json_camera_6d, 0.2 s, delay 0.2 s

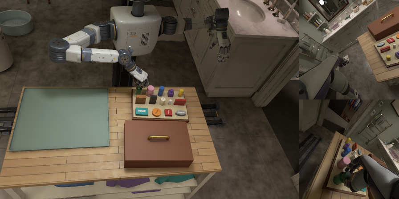R -58 -91 1396, -13 64 76, 98 21 -2, 19, tips 15 28 124, 24 62 125, 5 62 125, -10 42 56, -22 41 51. L 396 -275 1399, -15 61 77, -33 -77 55, 96, tips 15 12 123, 21 -106 124, 4 -106 125, -13 -107 122, -28 -104 102. Base. Camera 1153, 15 -61 -77
{"right": {"position": [-0.058, -0.091, 1.396], "rotation": [0.168, -0.737, 0.654, 0.978, 0.209, -0.015], "gripper": 0.019, "thumb": [0.015, 0.028, 0.124], "index": [0.024, 0.062, 0.125], "middle": [0.005, 0.062, 0.125], "ring": [-0.010, 0.042, 0.056], "little": [-0.022, 0.041, 0.051]}, "left": {"position": [0.396, -0.275, 1.399], "rotation": [-0.931, 0.174, -0.321, -0.332, -0.770, 0.545], "gripper": 0.096, "thumb": [0.015, 0.012, 0.123], "index": [0.021, -0.106, 0.124], "middle": [0.004, -0.106, 0.125], "ring": [-0.013, -0.107, 0.122], "little": [-0.028, -0.104, 0.102]}, "base": [0.000, 0.000, 0.000]}

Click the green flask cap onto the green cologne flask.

{"right": {"position": [-0.060, -0.080, 1.411], "rotation": [0.168, -0.737, 0.654, 0.978, 0.209, -0.016], "gripper": 0.004, "thumb": [0.017, 0.047, 0.118], "index": [0.023, 0.054, 0.123], "middle": [0.005, 0.053, 0.122], "ring": [-0.011, 0.043, 0.056], "little": [-0.021, 0.041, 0.051]}, "left": {"position": [0.397, -0.275, 1.399], "rotation": [-0.931, 0.174, -0.321, -0.332, -0.770, 0.545], "gripper": 0.096, "thumb": [0.015, 0.012, 0.123], "index": [0.021, -0.106, 0.124], "middle": [0.004, -0.106, 0.125], "ring": [-0.013, -0.107, 0.122], "little": [-0.028, -0.104, 0.102]}, "base": [0.000, 0.000, 0.000]}
